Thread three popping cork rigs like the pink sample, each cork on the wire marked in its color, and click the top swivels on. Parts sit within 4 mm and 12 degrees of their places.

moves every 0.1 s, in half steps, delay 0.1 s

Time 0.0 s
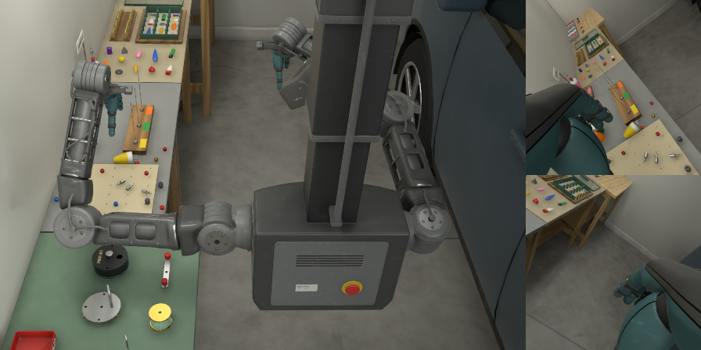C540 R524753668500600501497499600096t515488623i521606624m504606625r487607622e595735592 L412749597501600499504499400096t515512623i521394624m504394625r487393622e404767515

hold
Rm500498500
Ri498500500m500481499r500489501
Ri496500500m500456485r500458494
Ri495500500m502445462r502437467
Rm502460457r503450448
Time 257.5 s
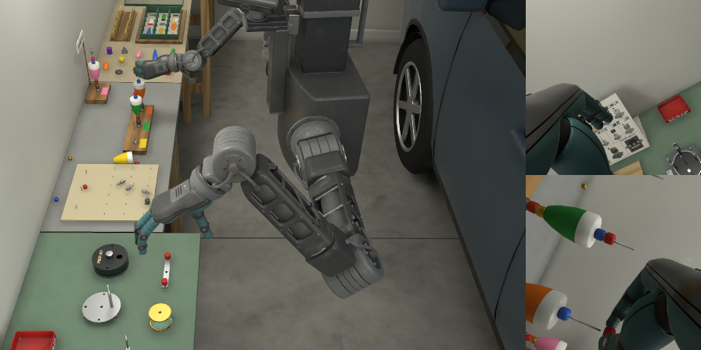C540 R403794738430527566432500427001t516535625i516559625m506544566r490542559e517716737 L470709452501600501599499516096t515512623i521394624m504394625r487393622e553727453

R500508500
R500506500
R500506500
hold
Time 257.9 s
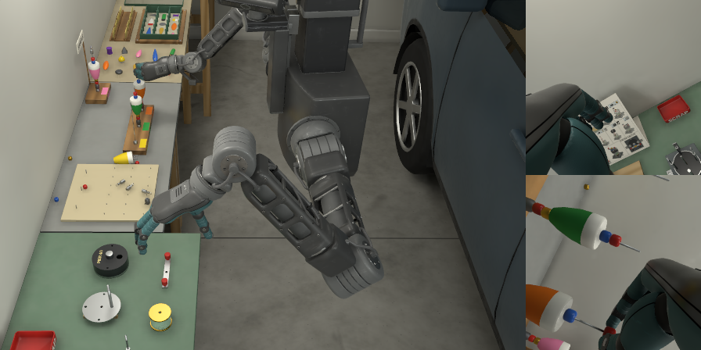C540 R403795738430527566432500427001t516535625i516559625m506544566r490542559e516717737 L470709452501600501599499516096t515512623i521394624m504394625r487393622e553727453

hold
hold
R500510500
R500522500
R500534500
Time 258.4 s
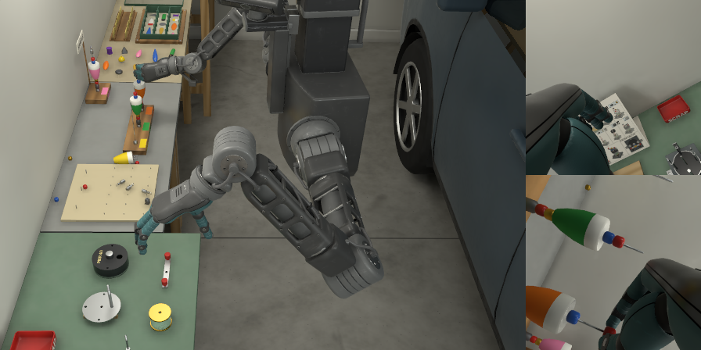C540 R403797738430527566432500427001t516535625i516559625m506544566r490542559e516718737 L470709452501600501599499516096t515512623i521394624m504394625r487393622e553727453

R500536500
R502530500
R500518500
R500508500
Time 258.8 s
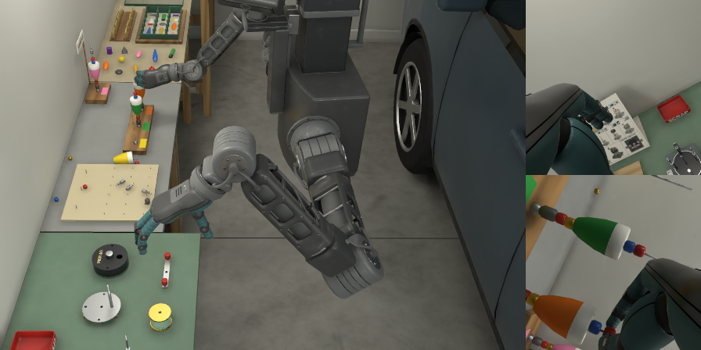C540 R403804738430527566432500427001t516535625i516559625m506544566r490542559e513722737 L470709451501600501599499516096t515512623i521394624m504394625r487393622e553727453

hold
hold
Rt500503499i500497499
Rt500499500i500499500
Rt500498500i500502500
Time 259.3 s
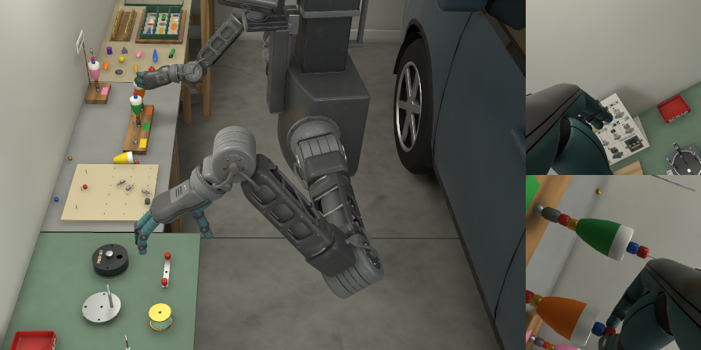C540 R403804738430527566432500427002t516535625i516560625m506544566r490542559e513723737 L470709452501600501599499516096t515512623i521394624m504394625r487393622e553727453

Rt500496500i500504500
Rt500493500i499507500m500500502r500499502
Rt500495500i499504500m500499505r500499504
Rm500499505r500499505
